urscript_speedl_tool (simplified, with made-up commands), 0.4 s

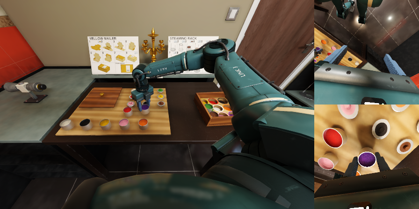R -74 417 446, 0 100 0, 72 0 70, 50. L -320 66 2, 0 100 0, -87 0 -50, 110. Base. Head -30 42. Camera 485, 0 67 74, 100 0 0

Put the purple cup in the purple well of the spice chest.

right: speedl(in_tool([-0.115, 0.106, -0.141, 0.00, 0.01, -0.02]), a=5)
right: rq_move(163)
left: speedl(in_tool([0.000, 0.000, 0.000, 0.00, 0.00, 0.00]), a=5)
left: rq_move(0)
set_base([0.000, 0.000, 0.000])
set_head([0.00, 0.00])
